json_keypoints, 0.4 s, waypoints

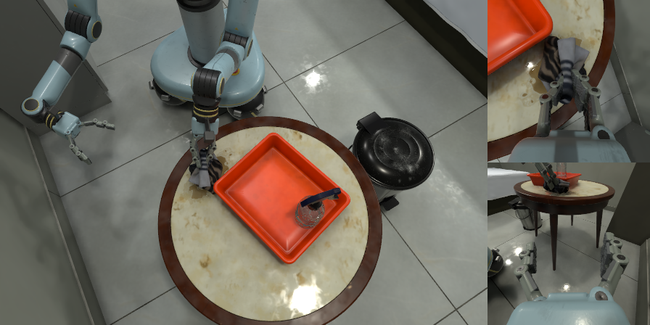R 606 -120 501, 19 96 -19, 98 -17 8, 104. L 597 205 538, 58 -1 -82, 31 -92 24, 5. Camera 905 452 1397, -36 -14 -92, -26 96 -5
{"right": {"points": [583.9, -235.4, 523.9, 545.3, -109.0, 495.9, 667.1, -130.6, 505.3]}, "left": {"points": [527.9, 207.0, 636.2, 601.0, 193.9, 541.1, 593.3, 216.5, 535.3]}}

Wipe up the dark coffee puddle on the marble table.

{"right": {"points": [583.8, -235.1, 524.0, 545.3, -108.8, 495.8, 667.1, -130.5, 505.2]}, "left": {"points": [477.8, 230.6, 636.5, 550.4, 222.9, 540.3, 541.5, 247.0, 535.3]}}
